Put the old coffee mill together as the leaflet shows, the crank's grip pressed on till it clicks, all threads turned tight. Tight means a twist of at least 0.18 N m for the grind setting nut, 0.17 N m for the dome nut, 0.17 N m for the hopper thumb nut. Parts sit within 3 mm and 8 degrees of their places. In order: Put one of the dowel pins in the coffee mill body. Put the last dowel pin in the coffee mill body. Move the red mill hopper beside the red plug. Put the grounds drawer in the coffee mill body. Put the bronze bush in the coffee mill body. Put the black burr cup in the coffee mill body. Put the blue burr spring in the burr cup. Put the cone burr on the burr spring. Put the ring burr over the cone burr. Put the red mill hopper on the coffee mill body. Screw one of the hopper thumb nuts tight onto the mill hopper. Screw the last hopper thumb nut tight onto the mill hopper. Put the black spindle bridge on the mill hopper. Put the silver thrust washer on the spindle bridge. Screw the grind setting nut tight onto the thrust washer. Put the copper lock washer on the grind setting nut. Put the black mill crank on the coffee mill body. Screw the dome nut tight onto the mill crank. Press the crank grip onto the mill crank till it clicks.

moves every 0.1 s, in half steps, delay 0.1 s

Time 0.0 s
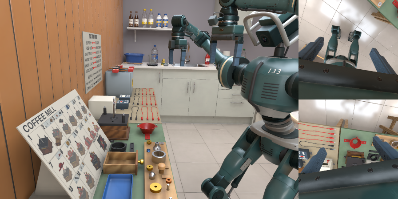C516 R537527525500600500539500408110e583491582 L570516440501600500461500592110e621476386

hold
R500496500 L500496500
R500482500e500482500 L500482500e500482500
R500466500e500464500 L500466500e500464500
R500454500e500454500 L500454500e500456500
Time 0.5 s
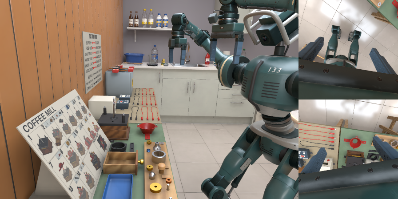C516 R537523525500600500539500408110e583487581 L569512440501600500461500592110e621472386

R500448500e501454497 L500448500e501456502
R500450500e501456497 L500450500e501456502
R500456500e500458500 L500456500e500458500
R500460500e500460500 L500460500e500460500
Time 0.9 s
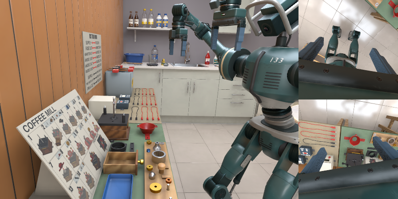C516 R537512525500600500539500408110e583477581 L570501440501600500462500592110e621463387

R500466500e501462502 L500466500e499462498
R500478500e500468504 L500478500e500466496
R500492500e499484503 L500492500
Re498498501
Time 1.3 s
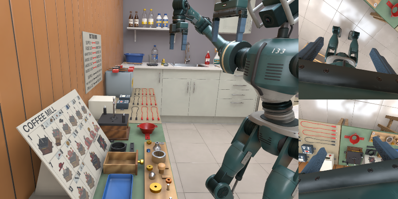C516 R537507525500600500539500408110e583471582 L570496440501600500461500592110e621456386

hold
hold
hold
B502501499
B509504494
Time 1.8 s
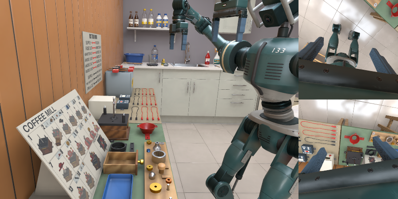C516 R537507525500600500539500408110e583471581 L569496440501600500462500592110e620456386

B521509486
B534515478
B544519472
B552521468
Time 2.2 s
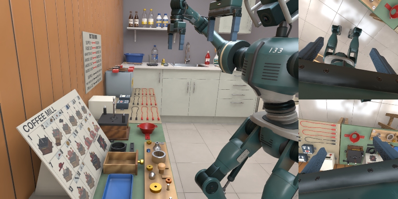C516 R532507522500600500535500406110e579471575 L560496435500600500466500594110e605456378

B556523465
B556523464
B554522465
B549520468
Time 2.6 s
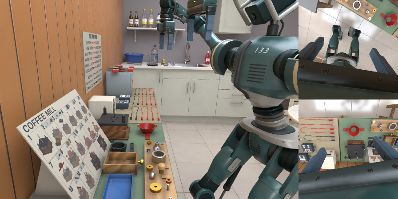C516 R516507516500600500523500403110e571471563 L534497426501600500478500597110e575456365

B541517473
B531513480
B519508488
hold
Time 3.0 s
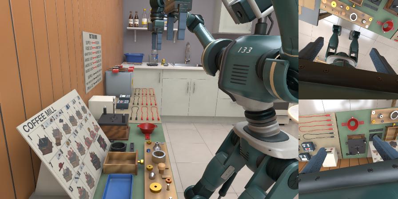C516 R507508513500600500517500401110e566471557 L519497422501600500484500599110e557456359

hold
L504498498 B500500500
L503500481
L503502460
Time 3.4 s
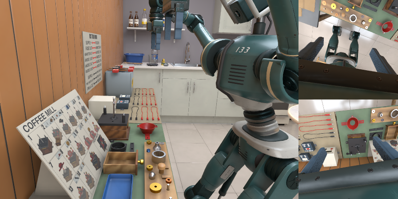C516 R508507513500600500517500401110e566471557 L520496421500600500484500599110e557456357

L507500445
L513498438
L513500432e528512447
L510502424e533514445
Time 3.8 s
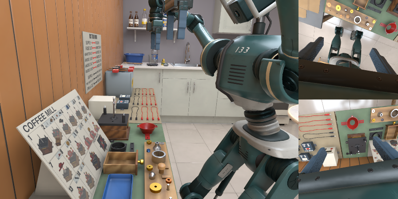C516 R508508513500600500517500401110e566471557 L522497408500600500484500599110e562459346

L512500419e535518442
L516500418e533522443
L515500416e533526445
L513500417e535528449
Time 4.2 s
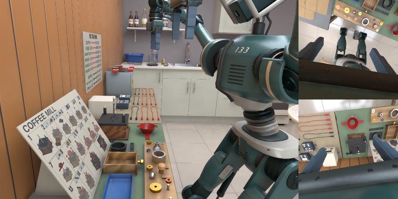C516 R508507513500600500517500401110e565471557 L524497392500600500484500599110e569464333

L512500419e533528454
L513500423e532528458
L512500430e528526464
L510500435e526526470
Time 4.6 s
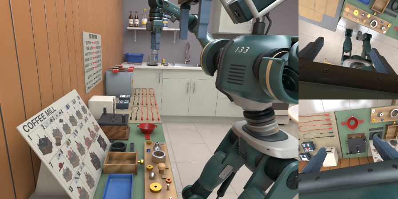C516 R508507513500600500517500401110e565471557 L527496373500600500484500599110e577470323

L509502444e522522476
L508500456e518518482
L504500474e510508492
hold
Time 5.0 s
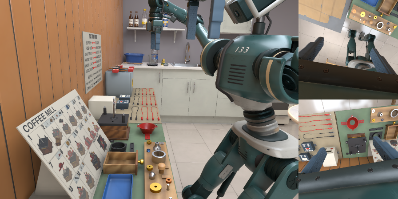C516 R508507513500600500517500401110e565471557 L529497363500600500485500599110e581474319

hold
hold
hold
R500500500500502500500
R500502504498504501500
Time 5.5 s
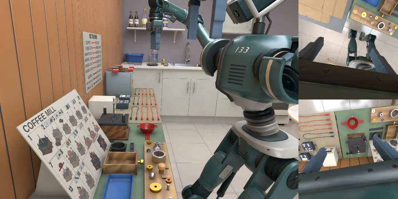C516 R508507513500600500516500401110e565471557 L529497363500600500484500599110e581474319

R502502510498508501500
R504504514496514502500
R504506516494518502500e517510510
R504508520494522500500e520512511
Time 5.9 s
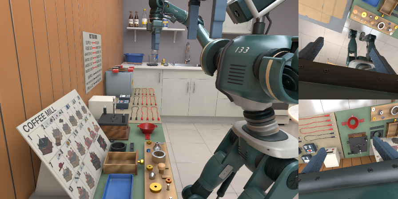C516 R508508515499600497508497400110e568474559 L529497363500600500484500599110e581474319

R505508522492526501500e520518516
R506512524489528500500e521524519
R506516524489532500500e521528519
R505520522487534499500e522534521
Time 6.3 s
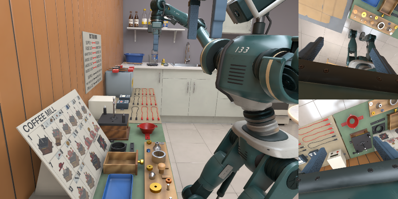C516 R509511520498600491488490401110e572479563 L529497363500600500484500599110e581474319

R506522519484536498500e520540522
R505526517483536496500e517544521
R503530512483538496500e515548520
R502532504482538494500e510548518
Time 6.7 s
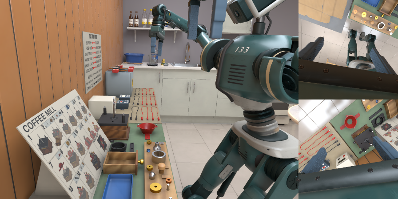C516 R510516524496598480462480410110e576489568 L529497363500600500484500599110e581474319

R500534496479536491500e502552516
R497536488478534490500e495558515
R493534479480532489500e488558512
R491534469481532486500e480556508
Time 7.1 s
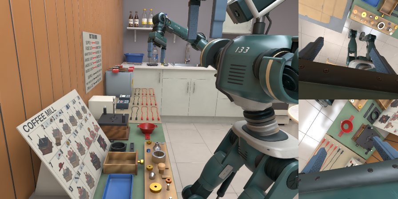C516 R510524521495593465435470430110e576501571 L529497363500600500484500599110e581474319

R490532461482528484500e474548504
R489528453484526483500e464546502
R490524444486524482500e460544497
R491520437488520481500e454538493
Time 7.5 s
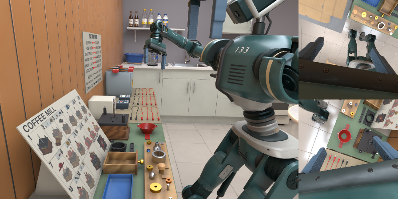C516 R508530513498589455420471447110e568511571 L529497363500600500484500599110e581474319

R492516434490518482500e450528488 Le500498500
R494512433495516483500e449516487 Le500502500
R496508428499516483500e441510483
R499506431504516483500e444500480 Le500500500
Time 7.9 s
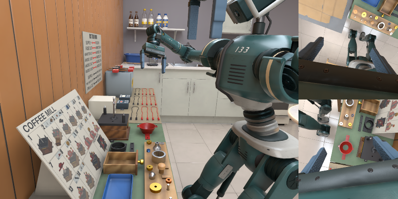C516 R506533498504587451411481459110e556516568 L529497363500600500484500599110e581474319

R503506434505514485500e448490478 Le498500501
R505502439508514488500e451482477 Le500500500
R507502445511514489500e455476475
R508502451513514490500e457472475
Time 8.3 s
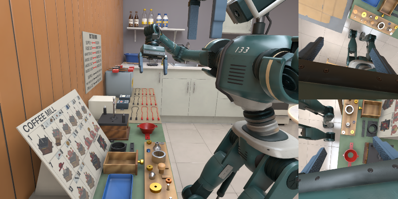C516 R507534484508589455405493469110e545512563 L529497363500600500484500599110e581474319

R508502458515516494500e464466476
R509502464516516496500e468464474
R509502470516516496500e472462475
R508504477516516498500e481458480
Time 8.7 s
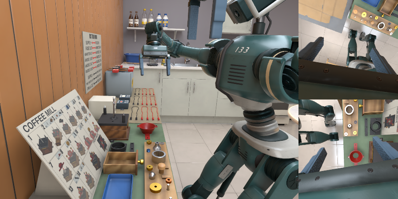C516 R509535475507594466402500480110e538504558 L529497363500600500484500599110e581474319

R506504482517516499500e486456482
R504504488515514500500e488462481
R503502492513514501500e490468482
R502502495512514502500e494470485
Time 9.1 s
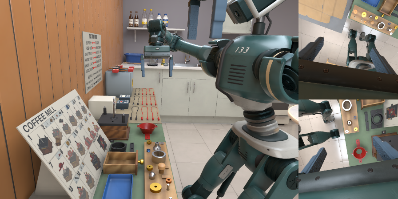C516 R511536471504597478400502493110e535496553 L529497363500600500484500599110e581474319

R501502497510512504500
R501502497510510502500e497476488
R502502499507508501500
R500500500505506502500
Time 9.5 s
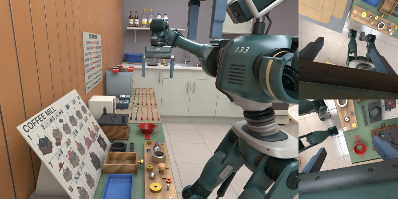C516 R511536471501599484400501501110e534491551 L529497363500600500484500599110e581474319

Re500488496
hold
hold
hold
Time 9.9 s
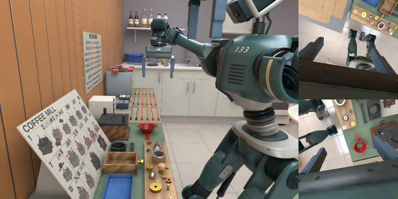C516 R511536471499599486400500503110e534489550 L529497363500600500484500599110e581474319

hold
R500492496
R501490487500500500492
R504508462496500500500
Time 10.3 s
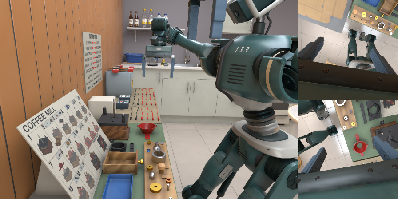C516 R511535470499599486400500503106e534489549 L529497363500600500484500599110e581474319

R504532438494500500486
R505550422494500500500
R505558413491502499490
R506560411489502500500e454500437
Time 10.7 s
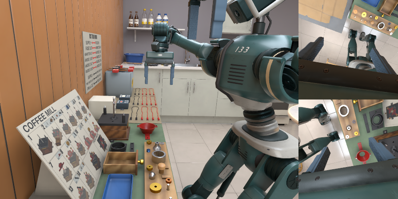C516 R512545453500598481400500503084e524489539 L529497363500600500484500599110e581474319

R504560412490500502491
R504560412492500501500
R504560412491502499491
R506562411489502500500
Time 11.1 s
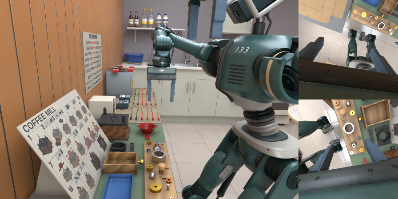C516 R514560431500596474400501504066e514491523 L529497363500600500484500599110e581474319

R506560411490500502491
R504560412490500502500
R504562410490500502490e476532417
R504560412490500502500e483534416
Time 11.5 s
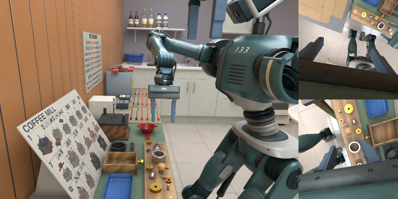C516 R516572414499595468400500504049e508498504 L529497363500600500484500599110e581474319

R504560412490502502491e488540418
R504562410492502501500e492548419
R504562410492500501491e499550418
R504560412490500502500e505552422
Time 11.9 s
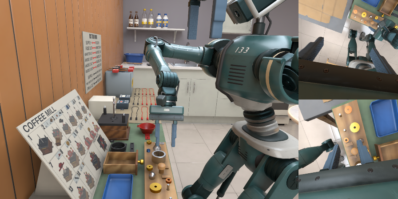C516 R517585395499593462400500504031e506508486 L529497363500600500484500599110e581474319

R503560414490500502492e509554429
R502560417490502502500e515554433
R503556423492502501500e520552438
R500546448494500500500e516540456
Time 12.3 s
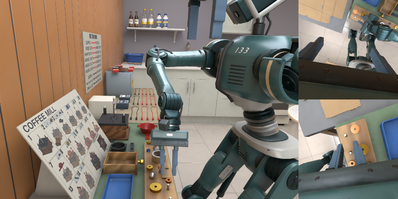C516 R519599375499590456400501504023e510519470 L529496363500600500484500599110e581474319

R499534472
R498520490
R497506497498502501497
hold
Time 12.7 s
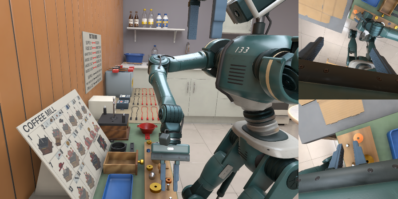C516 R519602373498589454400501505021e511523467 L529497363500600500484500599110e581474319

hold
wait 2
R505512496501498502500
R508526494
R508532494
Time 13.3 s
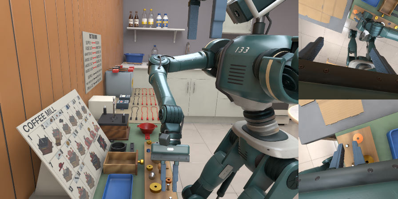C516 R520605372498589455400500504020e512525466 L529497363500600500484500599110e581474319

R503530497
R502524499
R500516500
hold
